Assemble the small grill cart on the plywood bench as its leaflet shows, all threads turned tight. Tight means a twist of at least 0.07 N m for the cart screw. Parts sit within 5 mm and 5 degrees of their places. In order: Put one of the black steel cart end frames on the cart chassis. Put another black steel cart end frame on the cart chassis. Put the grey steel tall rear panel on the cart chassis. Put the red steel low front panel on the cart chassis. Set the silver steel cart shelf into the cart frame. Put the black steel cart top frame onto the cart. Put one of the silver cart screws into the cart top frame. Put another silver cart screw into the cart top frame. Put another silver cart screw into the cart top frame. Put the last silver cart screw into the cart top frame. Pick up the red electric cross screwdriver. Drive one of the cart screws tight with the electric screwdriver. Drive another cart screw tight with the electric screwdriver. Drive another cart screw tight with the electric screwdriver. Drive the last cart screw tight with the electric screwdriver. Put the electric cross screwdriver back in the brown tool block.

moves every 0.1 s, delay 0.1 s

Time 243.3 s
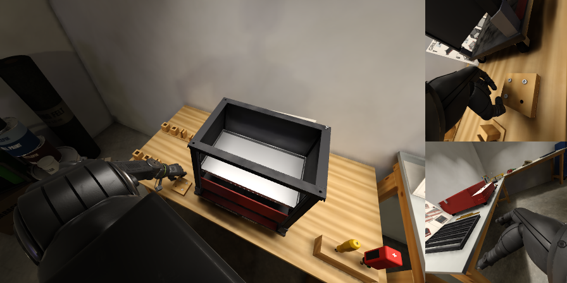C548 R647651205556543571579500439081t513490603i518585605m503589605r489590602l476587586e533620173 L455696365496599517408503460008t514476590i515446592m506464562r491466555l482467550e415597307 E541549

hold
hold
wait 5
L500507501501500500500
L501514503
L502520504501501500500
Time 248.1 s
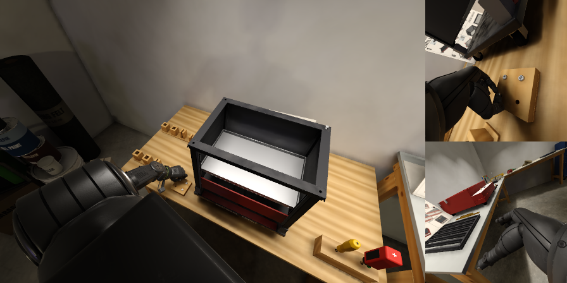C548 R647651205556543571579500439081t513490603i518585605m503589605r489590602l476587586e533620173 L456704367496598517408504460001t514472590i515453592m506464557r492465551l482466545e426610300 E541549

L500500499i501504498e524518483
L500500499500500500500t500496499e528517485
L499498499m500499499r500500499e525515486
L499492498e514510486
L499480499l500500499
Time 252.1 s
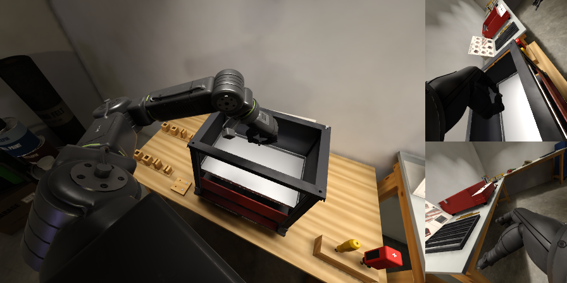C548 R647651205556543571579500438081t513490603i518585605m503589605r489590602l476587586e532620173 L536593330505598517401503514001t514472591i516454591m506463554r492465548l482465544e445573341 E541549

L556501448500508500500e567481514
L556501448500508500500e571481508
L554501449500508499500e568480503
L550505454500507499500e563487497
L542509460499506499500
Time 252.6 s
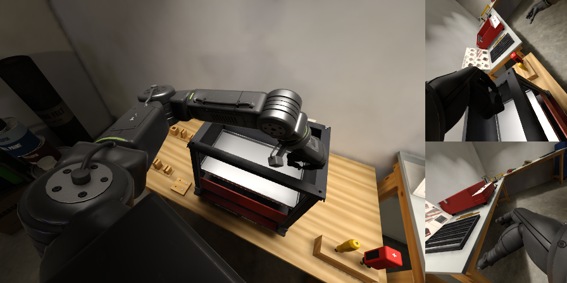C548 R647651205556543571579500438081t513490603i518585605m503589605r489590602l476587586e532620173 L556593312507598517403502523001t514472591i516454591m506463554r492465548l482465544e466567344 E541549

L529516473
L515519485
L505516494
hold
hold
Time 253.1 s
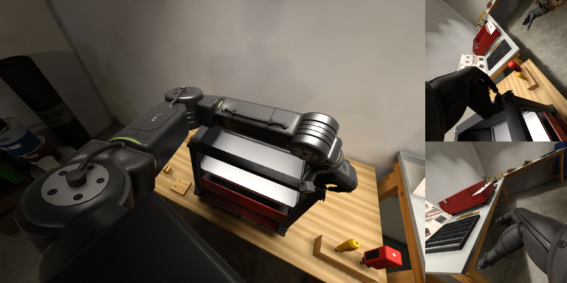C548 R647651205556543571579500439081t513490603i518585605m503589605r489590602l476587586e532620173 L568598302508598516404503528001t514472591i516454591m506463554r492465548l482465544e480568342 E541549

hold
hold
hold
hold
Li501504498
L497499500
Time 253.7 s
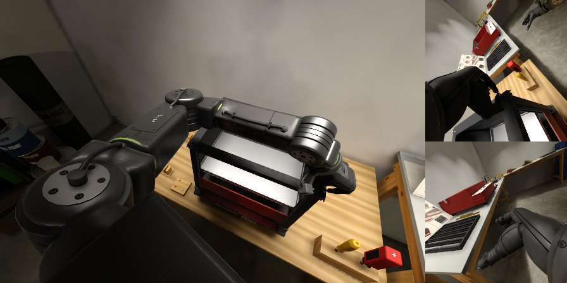C548 R647651205556543571579500439081t513490603i518585605m503589605r489590602l476587586e532620173 L568599302508598516404503528001t514472591i516454591m506463554r492465548l482465544e480569342 E541549

hold
hold
hold
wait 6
L500502502
L500504504
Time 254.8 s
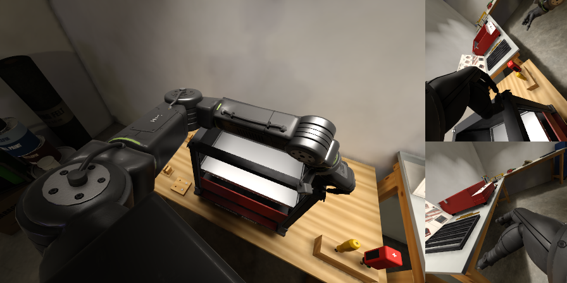C548 R647651205556543571579500439081t513490603i518585605m503589605r489590602l476587586e532620173 L568599302508598516404503528001t514472591i516453592m506463554r492465548l482465544e479569342 E541549

L500505505
L499505503
L499504501
L499504500
L499503500
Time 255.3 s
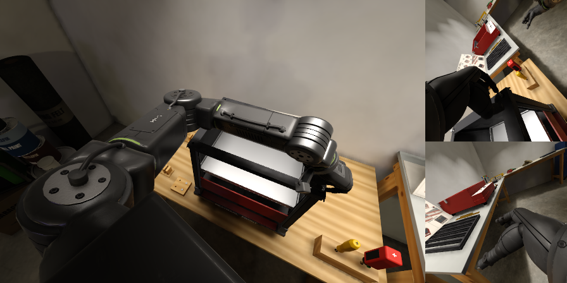C548 R647651205556543571579500439081t513490603i518585605m503589605r489590602l476587586e532620173 L568601303508598516404503528001t514472591i516453592m506463554r492465548l482465544e479570342 E541549

L499503500
hold
hold
L499501499t500498500i500502500
Lt500498500
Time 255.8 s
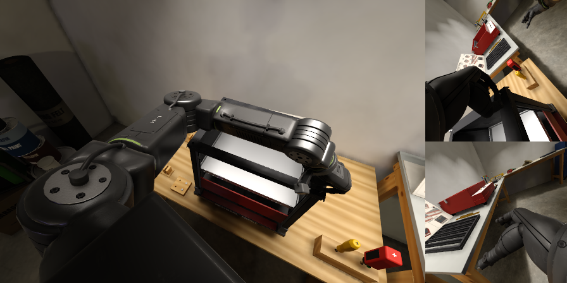C548 R647651205556543571579500439081t513490603i518585605m503589605r489590602l476587586e532620173 L568602303508598516404503528000t515467588i517457590m506463554r492465548l482465544e479570342 E541549

L499500499t500498502i500501502m499501508r500502507l501502507
Lt500497501
Lt500497501
Lt501500500i500501500
Lt500501500i500500499
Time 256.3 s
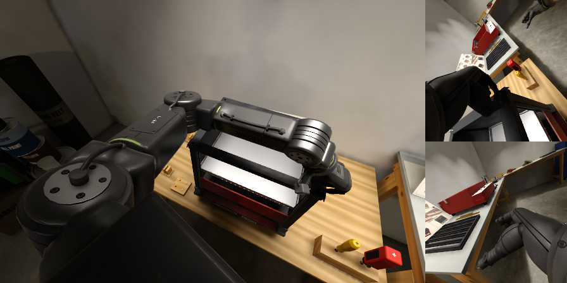C548 R647651205556543571579500439081t513490603i518585605m503589605r489590602l476587586e532620173 L568602303508598516404504528000t515467590i516457592m505464562r492467555l482467550e479570342 E541549

Lt500504500i499495500
Lt500507501i499490501
Lt500508501i498489501
Lt500509501
Lt500508501
hold
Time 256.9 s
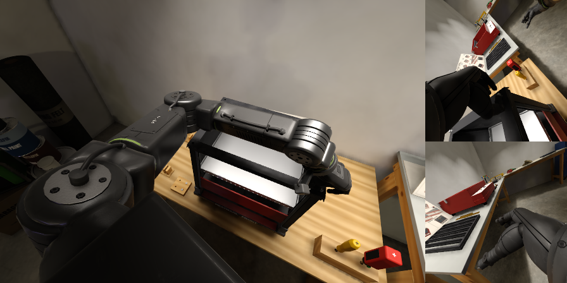C548 R647651205556543571579500439081t513490603i518585605m503589605r489590602l476587586e532620173 L568602303508598516404503528007t515475590i515446592m505464562r492467555l482467550e479570342 E541549

Lt500501500
L499498500t500498500
L499496500
L499493500
L499490499
L498487499
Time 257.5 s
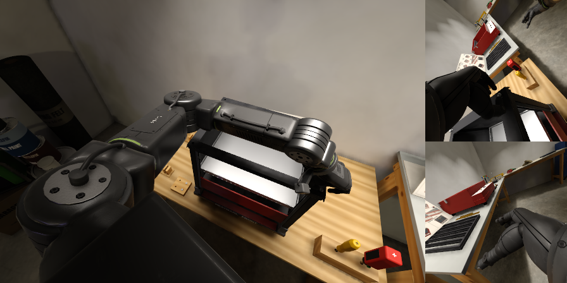C548 R647651205556543571579500439081t513490603i518585605m503589605r489590602l476587586e532620173 L568602303508598516404503528009t515476591i515445592m505464562r492467555l482467550e479570342 E541549

L498484499
L499485499
hold
L499495499
hold
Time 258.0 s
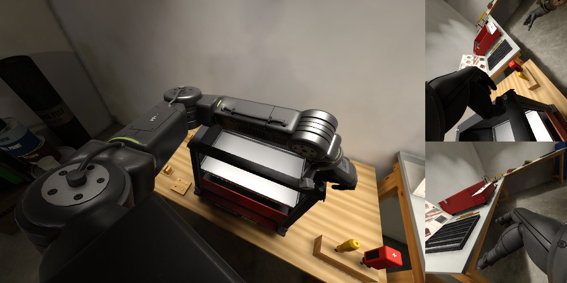C548 R647651205556543571579500439081t513490603i518585605m503589605r489590602l476587586e532620173 L568597303508598516404504528008t515476591i515445592m505464562r492467555l482467550e479567342 E541549

hold
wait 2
L499497500
L499488500
L497478502
L487474511501498500500
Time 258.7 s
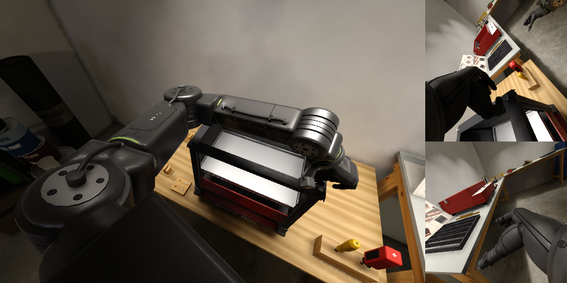C548 R647651205556543571579500439081t513490603i518585605m503589605r489590602l476587586e532620173 L568596303508598516404503528008t515476591i515445592m505464562r492467555l482467550e480567342 E541549

L475477523500497500500
L462486537500495500500
L453493546500494500500e437490509
L448498550500493500500
L447500551500493500500
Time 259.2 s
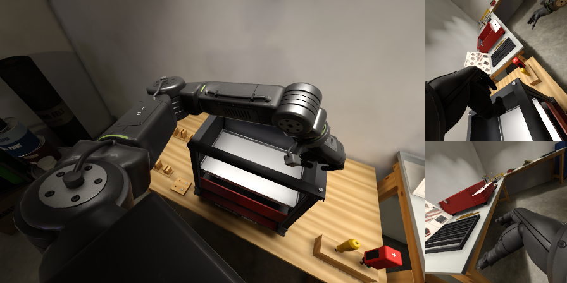C548 R647651205556543571579500439081t513490603i518585605m503589605r489590602l476587586e532620173 L559588313508598516403504524008t515476591i515445592m505464562r492467555l482467550e468563345 E541549

L447501551500493500500
L448501552500493500500
L448501552500493501500
L447502552500493501500
L447502551501492501500
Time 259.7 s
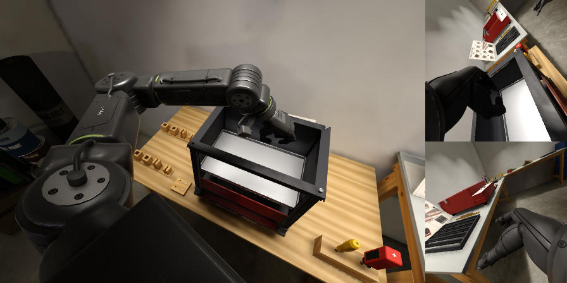C548 R647651205556543571579500439081t513490603i518585605m503589605r489590602l476587586e532620173 L536589336506598517401504514008t515476591i514445592m505464562r492467555l482467550e436558342 E541549

L447501552501492500500
L448501552501492500500
L448501552500493500500
L448501551500493500500
L447501551501493500500
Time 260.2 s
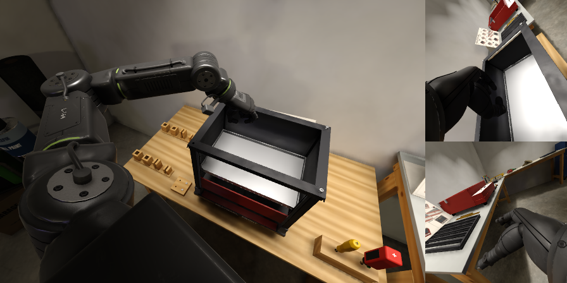C548 R647651205556543571579500439081t513490603i518585605m503589605r489590602l476587586e533620173 L518590355505598517400504505008t515476591i515445592m505464562r492467555l482467550e420554335 E541549

L447501551501493500500
L447501551501493501500
L448501551501493501500
L448503551500492501500
L447509548500492500500
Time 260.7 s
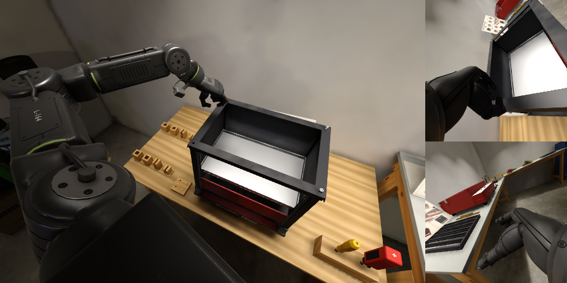C548 R647651205556543571579500439081t513490603i518585605m503589605r489590602l476587586e533620173 L497591375503598518400504496008t515476591i514445592m505464562r492467555l482467550e411550328 E541549

L447517542501491500500
L450532529501491500500
L456545515501491501500
L467556499501492501500
L476562486501494501500
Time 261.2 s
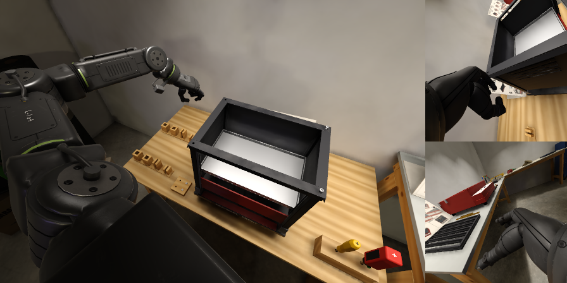C548 R647651205556543571579500439081t513490603i518585605m503589605r489590602l476587586e533620173 L477599391501598518401504484008t515476591i514445592m505464562r492467555l482467550e407548324 E541549

L483565477501494501500
L487565472500495500500
L489566470500495500500
L490566469500495500500
L490566469500495500500
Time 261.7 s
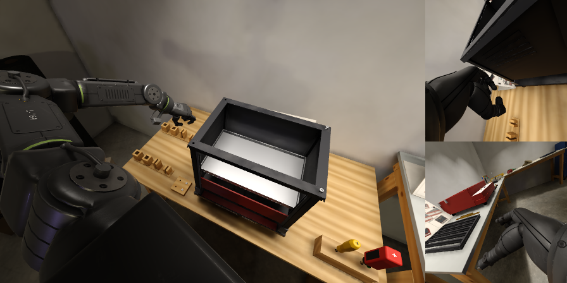C548 R647651205556543571579500439081t513490603i518585605m503589605r489590602l476587586e533620173 L469628382499598518403504476008t515476591i514445592m505464562r492467555l482467550e405549322 E541549

L490564470500495501500
L491552475500496501500
L493539481
L495529486501498500500
L496524489
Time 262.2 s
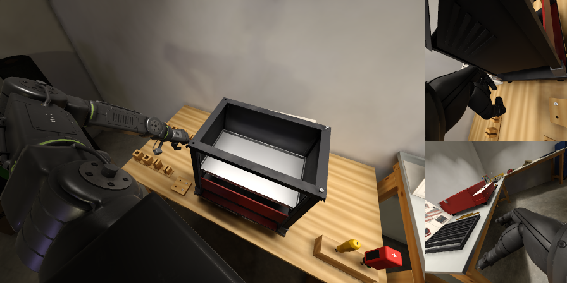C548 R647651205556543571579500439081t513490603i518585605m503589605r489590602l476587586e533620173 L466648373498598518404504471008t515476591i514445592m505464562r492467555l482467550e407553324 E541549

L496523489500499500500
L496523489500499500500
Re500501500 L496526488500498500500e499521495
L495529486
L494531485500497500500
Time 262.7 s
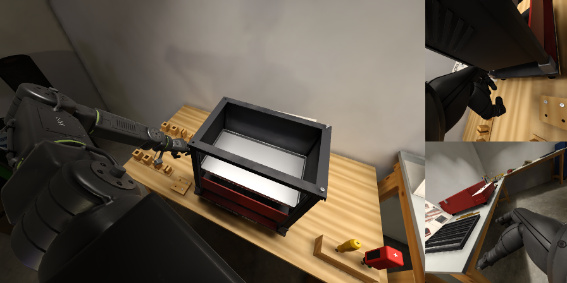C548 R647650205556543571579500439081t513490603i518585605m503589605r489590602l476587586e532620173 L465657369497598518405503469008t515476591i514445592m505464562r492467555l482467550e408557324 E541549

L491538483
L491544480501496500500
L491553475501496500500
L491561471500495500500
L490563471500495500500
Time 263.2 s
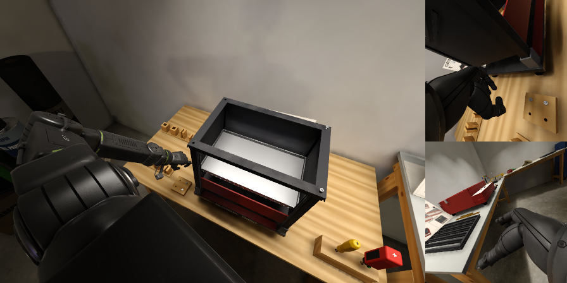C548 R647651205556543571579500439081t513490603i518585605m503589605r489590602l476587586e533620173 L463673362497598518406504465008t515476591i514445592m505464562r492467555l482467550e407572318 E541549

L491558473500496500500
L492549476500496500500
L495532484
L498517491
L499506496
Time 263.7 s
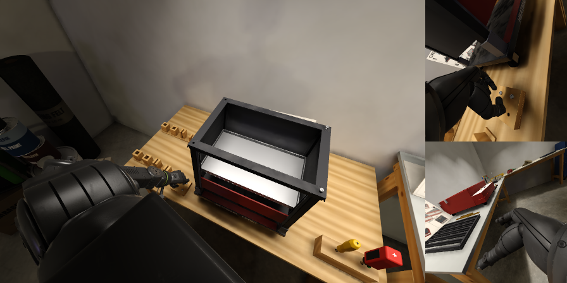C548 R647651205556543571579500439081t513490603i518585605m503589605r489590602l476587586e533620173 L459695353497598517408504460008t515476591i514445592m505464562r492467555l482467550e409594304 E541549

hold
hold
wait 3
L502499500
hold
hold
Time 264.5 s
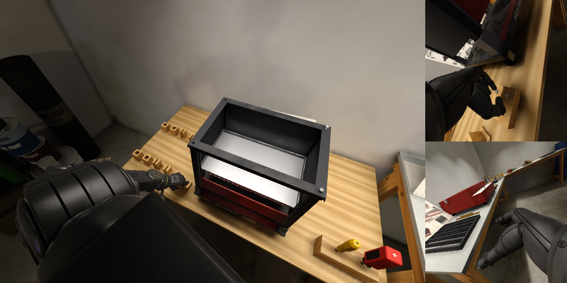C548 R647651205556543571579500439081t513490603i518585605m503589605r489590602l476587586e533620173 L459696352496598517409504459008t515476591i514445592m505464562r492467555l482467550e410595303 E541549

hold
hold
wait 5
L501510502
L502521503
L503526503
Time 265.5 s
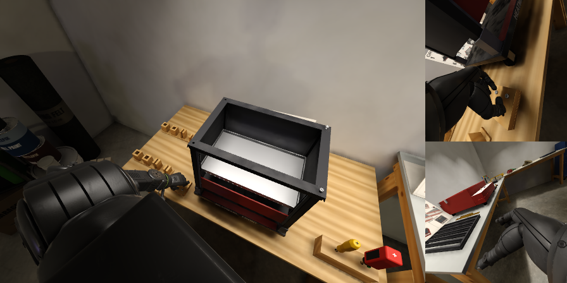C548 R647651205556543571579500439081t513490603i518585605m503589605r489590602l476587586e533620173 L460698353496598517409504460008t515476591i514445592m505464562r492467555l482467550e410595303 E541549

L502524501
L501516500
L501510499
hold
L500502499
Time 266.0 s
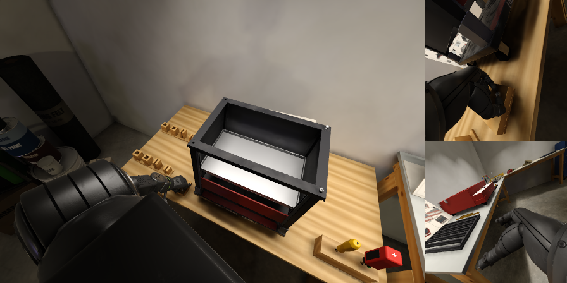C548 R647651205556543571579500439081t513490603i518585605m503589605r489590602l476587586e533620173 L460705354496598517409504459008t515476590i515446592m505464562r492467555l482467550e417604300 E541549

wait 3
Lt500499500i500503500
Lt500496500i500505500
hold
L499502499i500504501
Li500504501
Lt500499501i500504501
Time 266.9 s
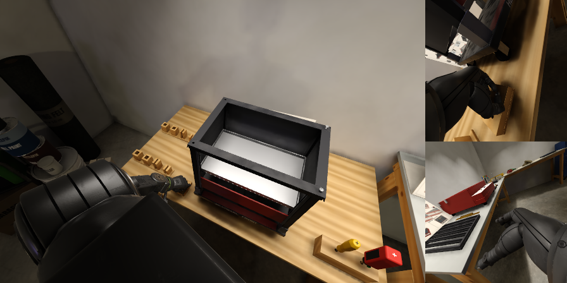C548 R647651205556543571579500439081t513490603i518585605m503589605r489590602l476587586e532620173 L460705354496598517409504459003t514472590i515450591m505464562r492467555l482467550e417604300 E541549

L499502499500501501500t500498501i500504501
Lt500501500i500501500
Lt501498499i501502499m500500499r500500499l500500499
Lt501497498i501503498m500500497r500500497l500500498
Li501504499
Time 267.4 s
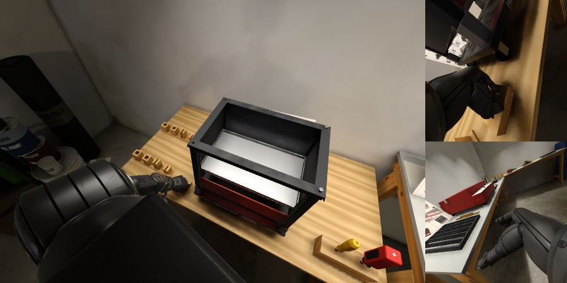C548 R647651205556543571579500439081t513490603i518585605m503589605r489590602l476587586e532620174 L460705354496598517408503460001t514471590i515452591m505464562r492467555l482467550e417604300 E541549

L499500499m500500497l500500498
L499498499m500500497r500500498l500500498
L499497499
L500496499
L500495499i500503499m500500498r500499498l500500498
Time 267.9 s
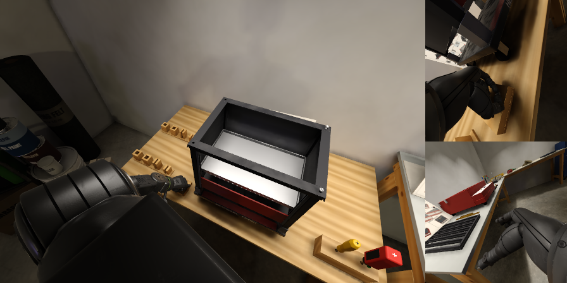C548 R647651205556543571579500439081t513490603i518585605m503589605r489590602l476587586e533620173 L460705353496598517408503460001t515471590i516453591m505464557r492467551l482467547e417604300 E541549

L500495499t500498499i499502499m500499498
Li500502499m500499499l500499499
Lm500500501r500499500
hold
hold
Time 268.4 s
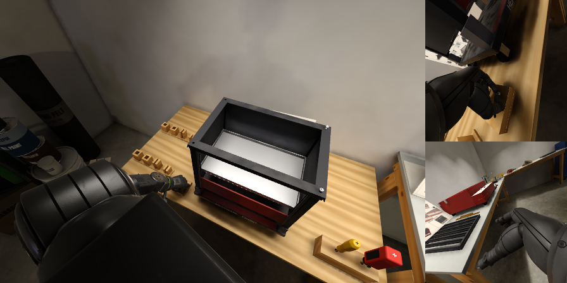C548 R647651205556543571579500439081t513490603i518585605m503589605r489590602l476587586e533620173 L460704353496598517408503460001t514471590i516453591m505463556r492465550l482466546e416602300 E541549

L500492500
L500483500
L500468501
L501455502
L503443508500501499500
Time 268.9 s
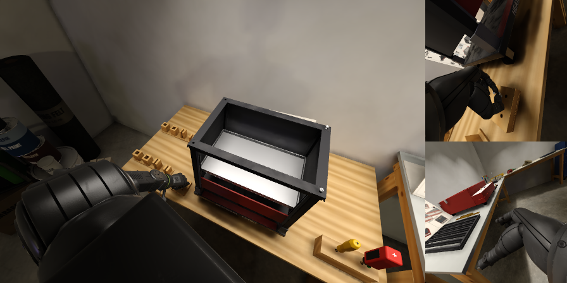C548 R647651205556543571579500439081t513490603i518585605m503589605r489590602l476587586e533620173 L460698354496598518408503460001t514471590i516453591m505464557r492465550l482466546e413598303 E541549

L506436514500503499500
L508432520500504500500t500497500i500503499
L509430525500505500500
L510430528500505500500t501496499i501504498m500499499
L511430529499505499500t501495498r499500499l500500499
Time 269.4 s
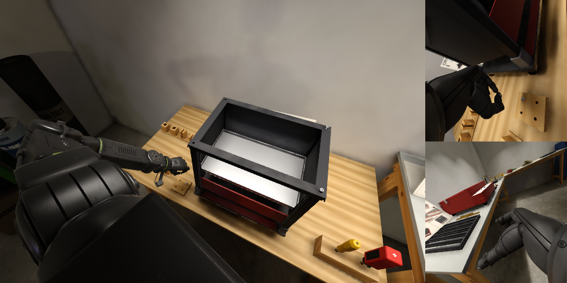C548 R647651205556543571579500439081t513490603i518585605m503589605r489590602l476587586e533620173 L463672360497598518407503464000t514471591i515453592m505464557r492465550l482466546e406574317 E541549

L511430529499506499500i501505498m500499498
L510430529500505500500e501450509
Re501498500 L510430529500505500500r500499499l500500499e499457503
L510430529500505500500
L509430530500505500500
